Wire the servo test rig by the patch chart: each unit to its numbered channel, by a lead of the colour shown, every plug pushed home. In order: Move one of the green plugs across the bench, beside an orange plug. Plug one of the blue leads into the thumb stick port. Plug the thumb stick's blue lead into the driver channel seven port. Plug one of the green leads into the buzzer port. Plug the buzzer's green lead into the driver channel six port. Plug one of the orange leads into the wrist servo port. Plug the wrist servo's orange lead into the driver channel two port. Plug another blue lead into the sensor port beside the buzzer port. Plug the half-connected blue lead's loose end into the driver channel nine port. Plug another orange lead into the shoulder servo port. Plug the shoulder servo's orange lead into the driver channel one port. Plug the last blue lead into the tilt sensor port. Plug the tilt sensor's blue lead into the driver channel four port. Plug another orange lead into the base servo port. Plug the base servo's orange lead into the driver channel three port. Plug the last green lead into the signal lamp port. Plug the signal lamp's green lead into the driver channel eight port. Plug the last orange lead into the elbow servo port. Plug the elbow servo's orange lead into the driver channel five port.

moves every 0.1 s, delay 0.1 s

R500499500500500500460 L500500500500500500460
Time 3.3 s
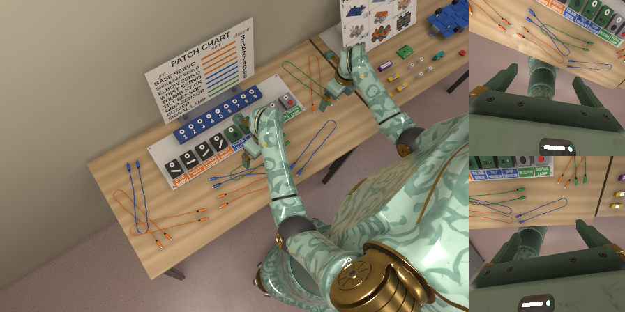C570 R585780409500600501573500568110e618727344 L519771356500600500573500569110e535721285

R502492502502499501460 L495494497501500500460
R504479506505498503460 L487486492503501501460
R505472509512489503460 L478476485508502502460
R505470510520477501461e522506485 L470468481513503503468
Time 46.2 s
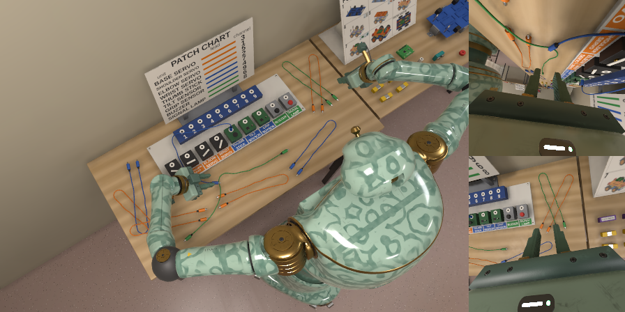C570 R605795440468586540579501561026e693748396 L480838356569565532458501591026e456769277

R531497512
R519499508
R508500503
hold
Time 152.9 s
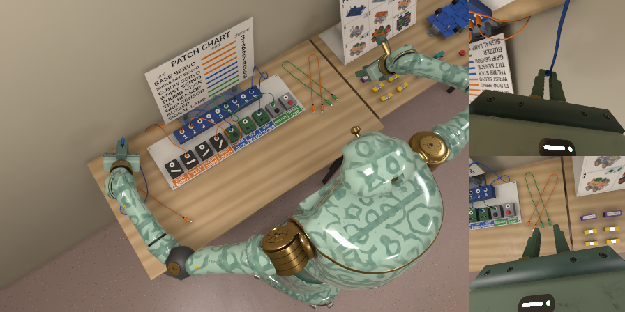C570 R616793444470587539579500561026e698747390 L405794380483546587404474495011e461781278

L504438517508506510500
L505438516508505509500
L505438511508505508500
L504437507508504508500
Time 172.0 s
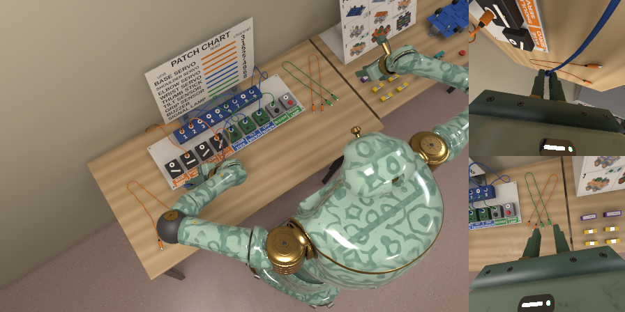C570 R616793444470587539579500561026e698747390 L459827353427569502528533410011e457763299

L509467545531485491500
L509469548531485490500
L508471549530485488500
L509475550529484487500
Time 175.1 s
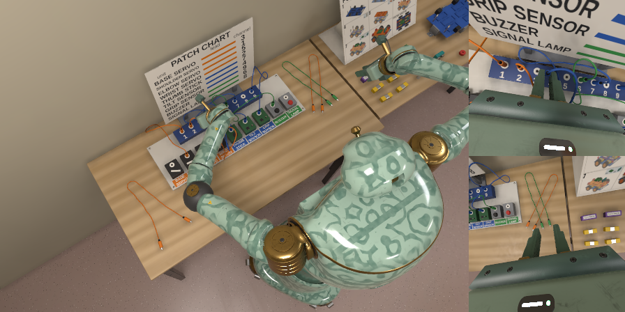C570 R616793444470587539579500561026e698747390 L472832419469582549584500554011e473778322

L501516500
L506510508
L509504513
L510499515
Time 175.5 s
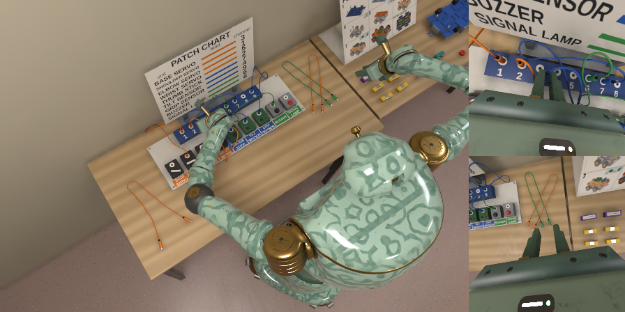C570 R616793444470587539579500561026e698747390 L473838420469582548584500554011e476780325

L508497513
L505497508
hold
hold
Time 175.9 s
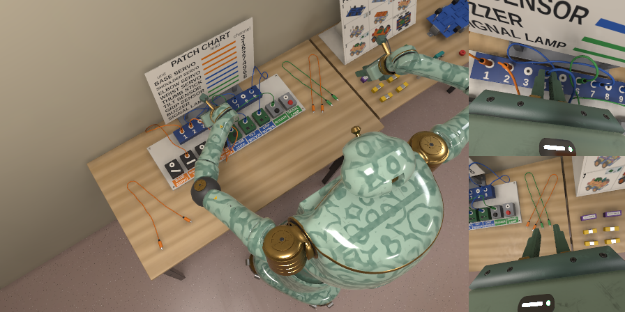C570 R616793444470587539579500561026e698747390 L476837425469582548584500554011e479780328

hold
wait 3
L500501500
L500503500e500498502
L500506500500500501500
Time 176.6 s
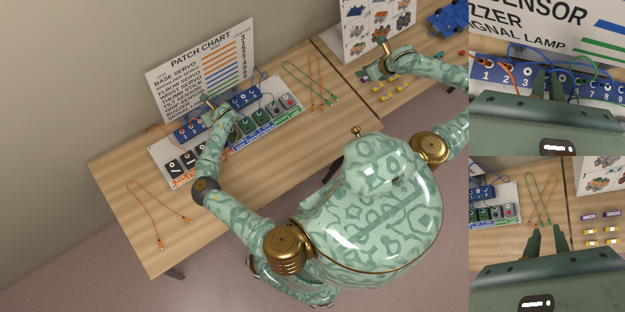C570 R616793444470587539579500561026e698747390 L475837425469582548584500554011e479780329

L500507500
L500509499
L500510499
L500512499
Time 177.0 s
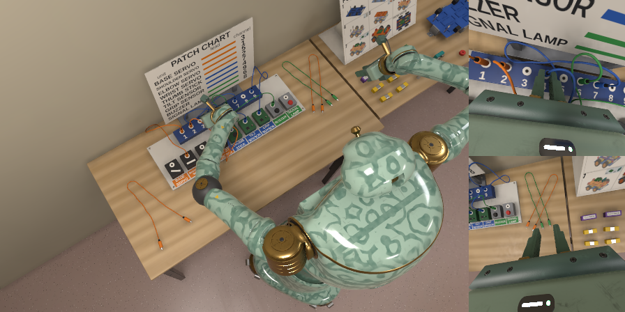C570 R616793444470587539579500561026e698747390 L476840425468581549584500554011e480781329

L500513499
L499512499
hold
hold
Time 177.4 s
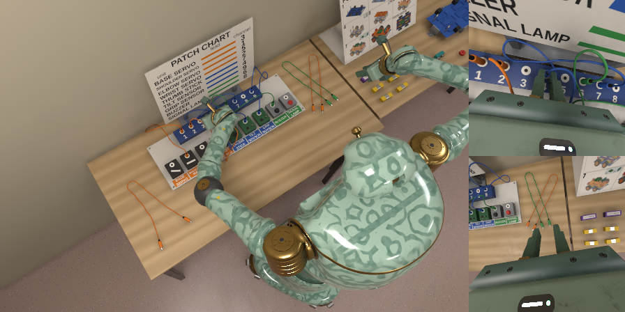C570 R616793444470587539579500561026e698747390 L476842425468581550584500554011e481782329

L500502499
L500499499
L500498499
hold
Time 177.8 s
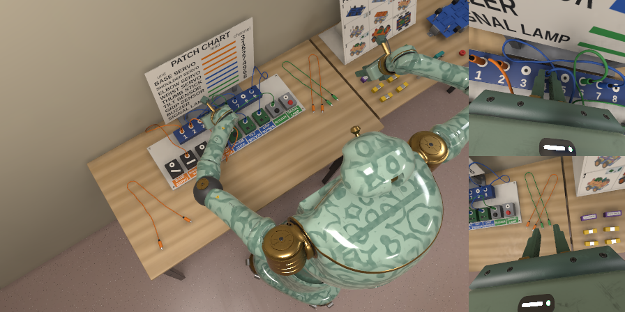C570 R616794444470587539579500561026e698747390 L476842425468582549584500554011e480782329

hold
hold
L500498499500500500515
hold
hold
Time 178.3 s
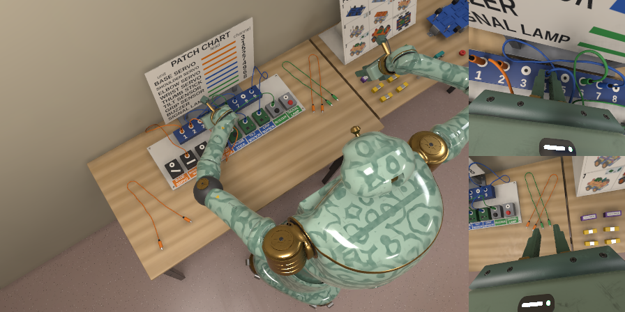C570 R616793444470587539579500561026e698747390 L475842425468581549584500554026e480782329

hold
L500498499
L503488494
L506476488499500499500
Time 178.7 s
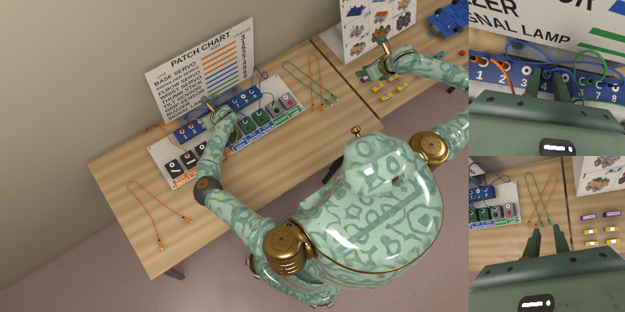C570 R616793444470587539579500561026e698747390 L475841425468582548584500554026e479781328

L509464479498500496500e479485486
L510455472497500493500e475479482
L507453466495499491500
L504455462493499488500
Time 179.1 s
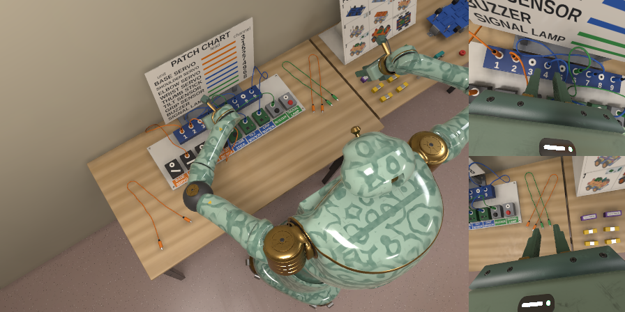C570 R616793444470587539579500561026e698747390 L479825415474585546584496554026e469773320

L499460457492498487500
L493465452490497486500
L489474447488496486500
L486482444486497486500
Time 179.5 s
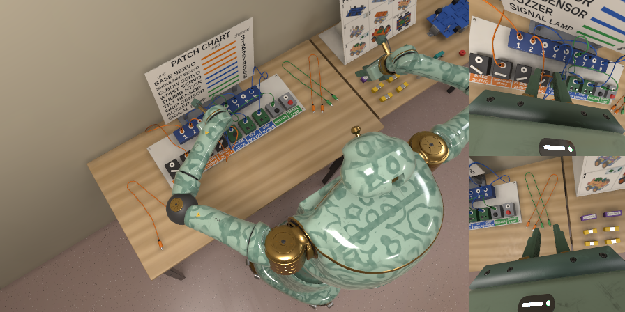C570 R616793444470587539579500561026e698747390 L478809396489593535580487558026e460764307

L484492442484497486500
L483500440483497486500
L482508440482497487500
L482514441481497487500
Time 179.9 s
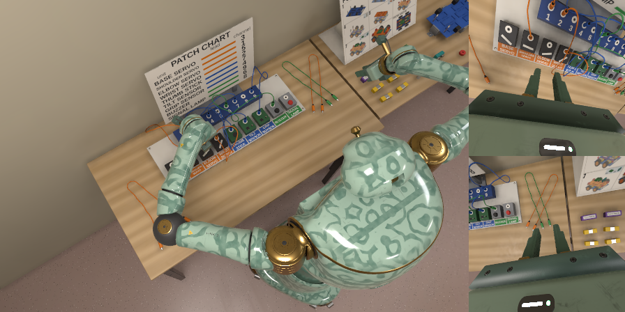C570 R616793444470587539579500561026e698747390 L471806371507599514575486565026e455759291

L484519443481497486500
L485523444481497486500
L484527447482496486500
L484531451482495486500
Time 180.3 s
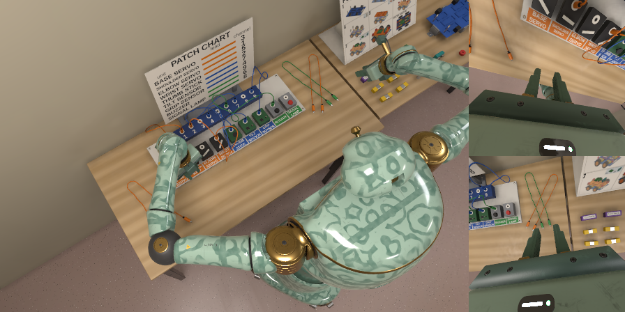C570 R616793444470587539579500561026e698747390 L464815348526596488569490571026e454759281

L484535455482494487500
L485537461484492488500
L488536468486491489500
L491534474487490490500
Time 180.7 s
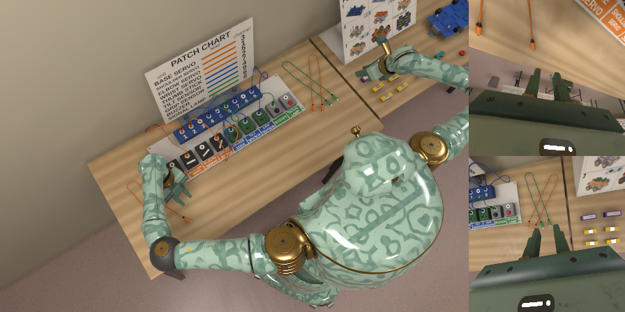C570 R616793444470587539579500561026e698747390 L457830330546584470560496580026e455765282

L495527483490491491500
L498520490493493494500
L500511496497496497500
hold
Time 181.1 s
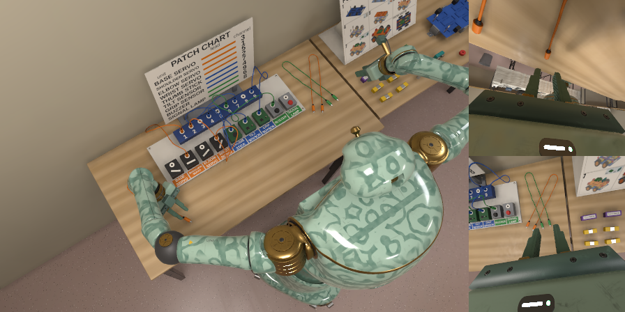C570 R616793444470587539579500561026e698747390 L455841324559573466550500587026e457770287

hold
hold
hold
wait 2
L501508498500501500500
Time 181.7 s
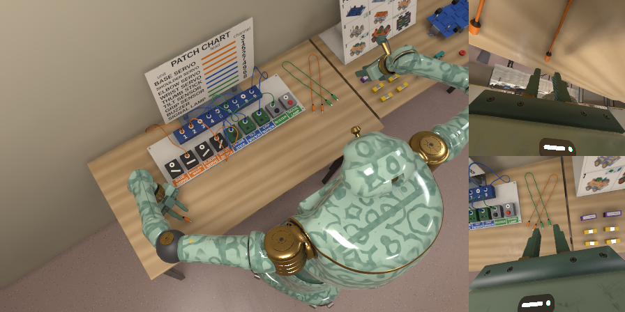C570 R616793444470587539579500561026e698747390 L455841324559573467549500587026e457770287

L503517496
L503522496
L502521497
L502517498
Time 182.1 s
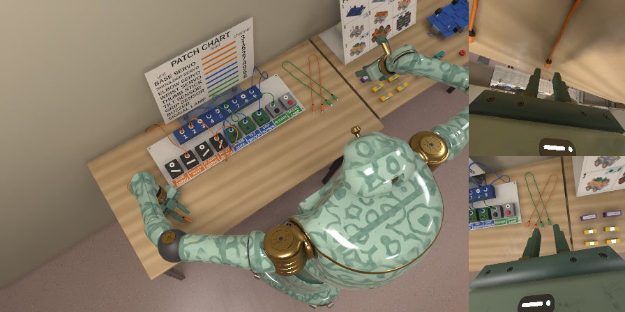C570 R616793444470587539579500561026e698747390 L456848322559573466550500587026e458775288

L501512498
L500506499500500501500
hold
hold
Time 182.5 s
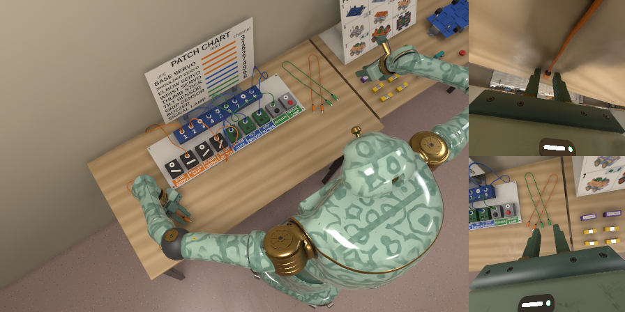C570 R617793444470587539579500561026e698747390 L456852322559573466550500587025e459776289

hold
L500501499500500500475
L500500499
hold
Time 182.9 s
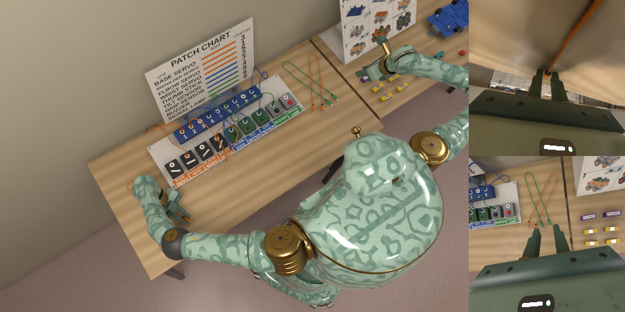C570 R616793444470587539579500561026e698747390 L456852322559573466550500587011e459776289

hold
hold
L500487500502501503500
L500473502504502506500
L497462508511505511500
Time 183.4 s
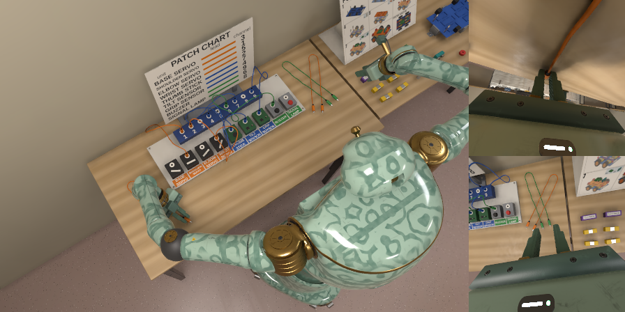C570 R616793444470587539579500561026e698747390 L456849322556576467551500586011e457772284

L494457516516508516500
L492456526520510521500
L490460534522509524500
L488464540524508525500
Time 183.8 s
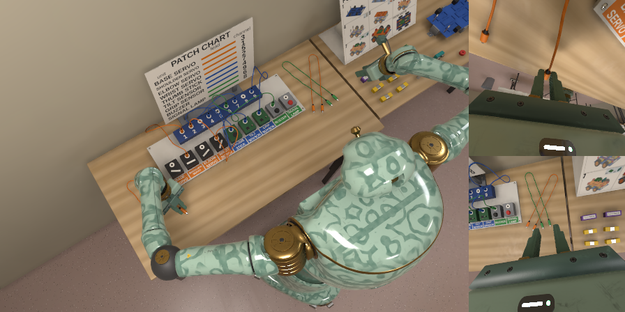C570 R616793444470587539579500561026e698747390 L453831331530594482562495578011e455761272

L487466544526508526500
L486468547527507526500
L485470549527507526500
L485475552527507526500
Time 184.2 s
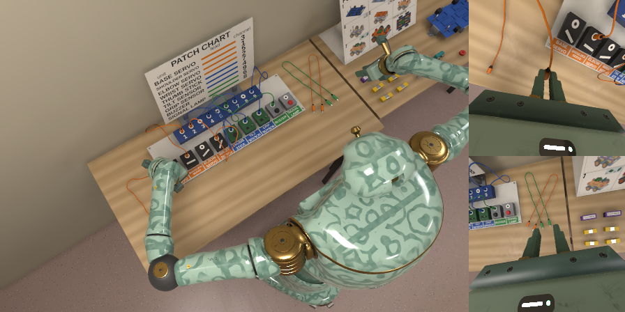C570 R616793444470587539579500561026e698747390 L448817350493598518572493569011e455759268

L486483552527506525500
L487506546523507522500
L490530535517507518500
L495546519512506514500
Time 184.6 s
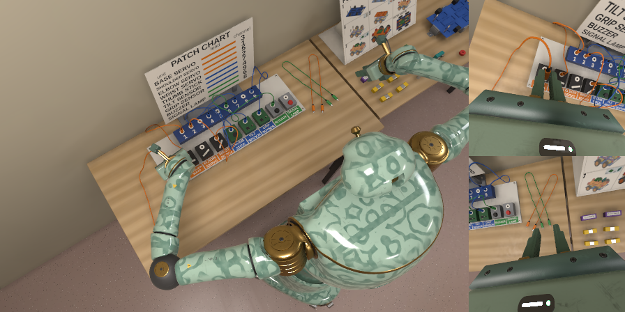C570 R616793444470587539579500561026e698747390 L442814370466579551581497559011e456766271

L499549506508505509500
L500542499505503505500
L500532498e504512502
L500519498
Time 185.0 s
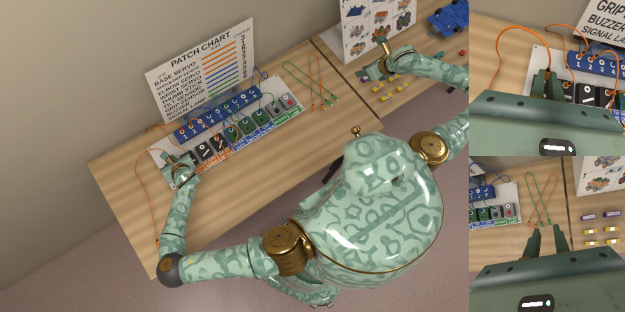C570 R616793444470587539579500561026e698747390 L441832374461568562584500554011e458774271

hold
hold
hold
hold
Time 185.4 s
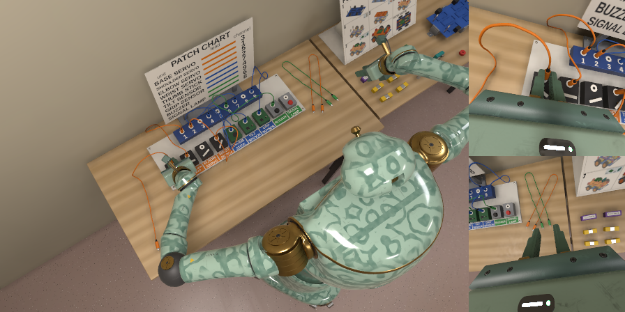C570 R616793444470587539579500561026e698747390 L441835373461568561584500554011e458774271

hold
hold
L499503499501500500500
L498506498
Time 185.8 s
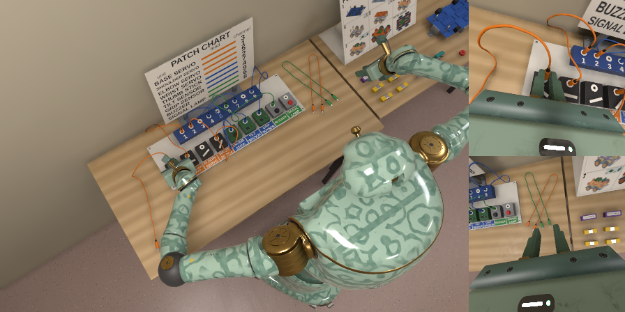C570 R616793444470587539579500561026e698747390 L441835373460568561584500554011e459775271

L499508499
L500509500
L500510500
L500510499
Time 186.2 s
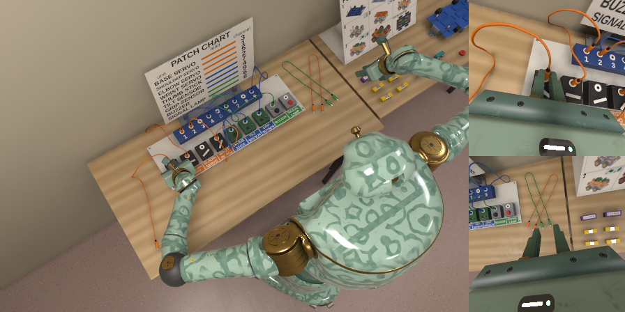C570 R616793444470587539579500561026e698747390 L440839373460568562584500554011e459776272

L501513498
L501516497
L502516496
hold
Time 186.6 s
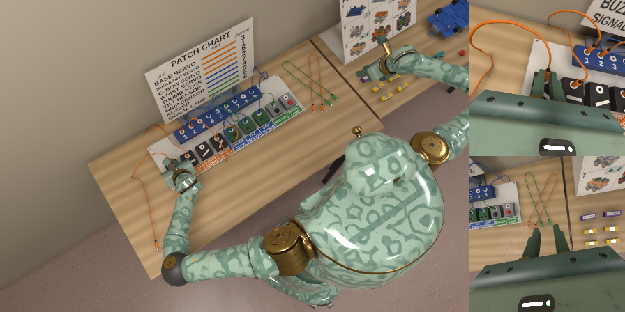C570 R617793444470587539579500561026e698747390 L440840374459565564584500554011e460778272

hold
hold
L503514494494500497500
L503514494493500495500
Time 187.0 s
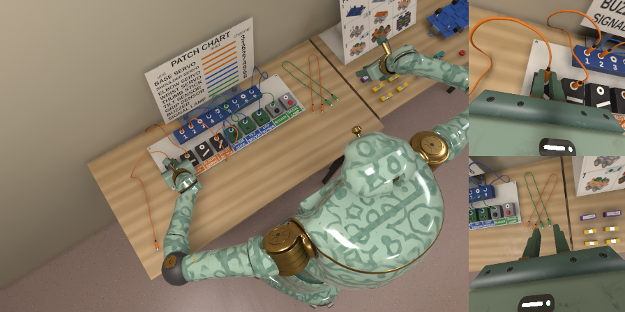C570 R617794444470587539579500561026e698747390 L440840375459565564584500554011e460778272

L503513494492500494500
L503512494492500495500
L502510495
L502510495496500498500
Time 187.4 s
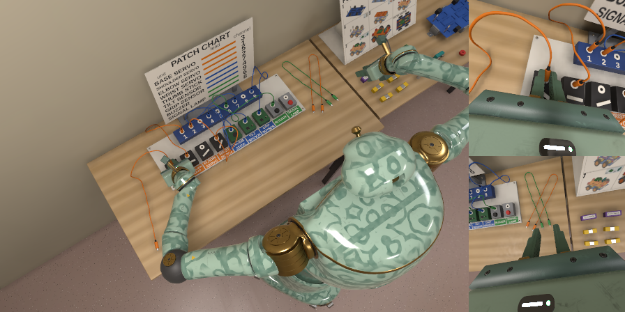C570 R617793444470587539579500561026e698747390 L440841375462571560584500554011e459777274

hold
hold
L502510494501500501500
L503510494504500503500
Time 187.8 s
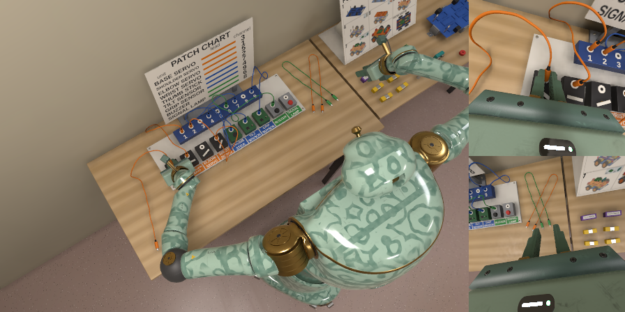C570 R617793444470587539579500561026e698747390 L440841374462571560584500554011e459777273

L503510494504500502500
L503511494502500501500
L502511494501500501500
L503511494501500500500
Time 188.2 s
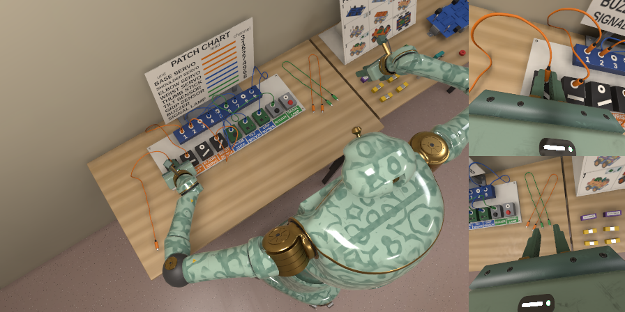C570 R617793444470587539579500561026e698747390 L440840374458562566584500554011e461780270

hold
L502512495498500498500
hold
hold
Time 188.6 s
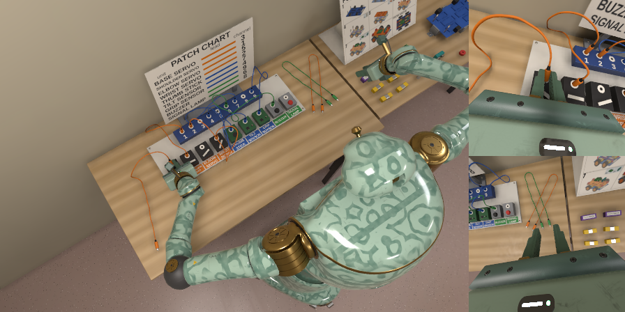C570 R617793444470587539579500561026e698747390 L440840374457559568585500553011e461780270

L501512496492499495500
L500512497487499492500
L500511498485500491500
L500510499487500492500
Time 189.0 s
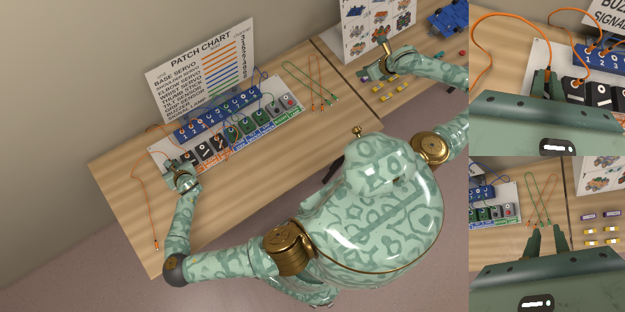C570 R617793444470587539579500561026e698747390 L440841374461568561584500554011e459777274

L500509498491500495500
Le498497506
hold
hold
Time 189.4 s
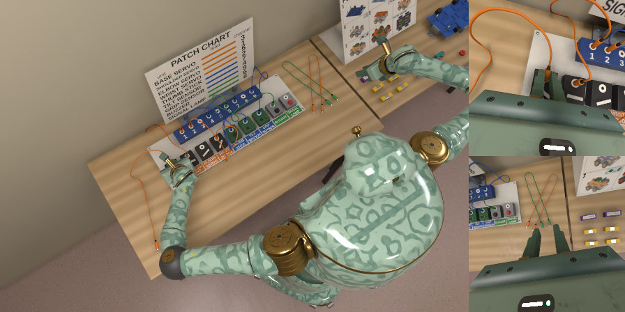C570 R617793444470587539579500561026e698747390 L440841374464575555584501554011e458775276

L500504497
L500500497
L500499498499500499500
hold
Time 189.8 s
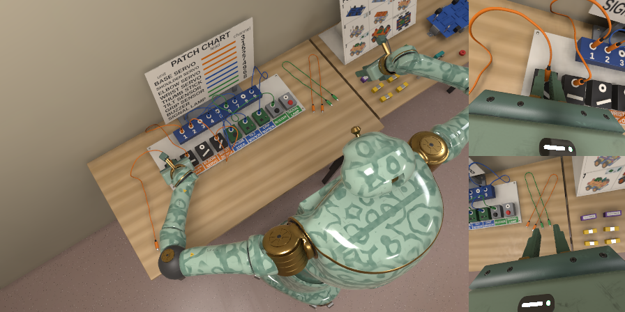C570 R616793444470587539579500561026e698747390 L440841374465576554584501554011e458775276

hold
hold
L501497498506500504500
L501494497511500507500
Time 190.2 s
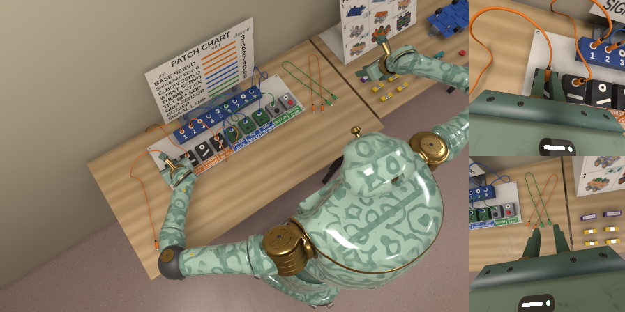C570 R616793444470587539579500561026e698747390 L440841374463574556584500554011e458775275

L502491498509500505500
L502489499
L500488500
L500489500
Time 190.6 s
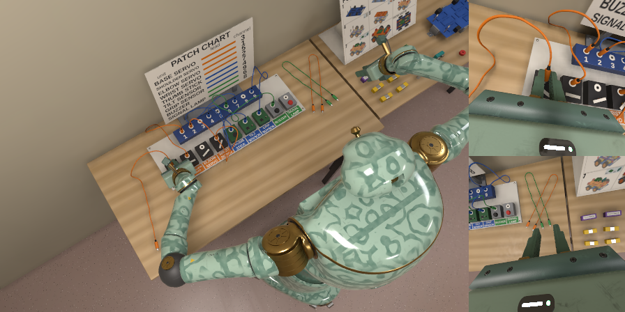C570 R616793444470587539579500561026e698747390 L440836373460568562584500554011e458775271

L500493500
hold
hold
hold
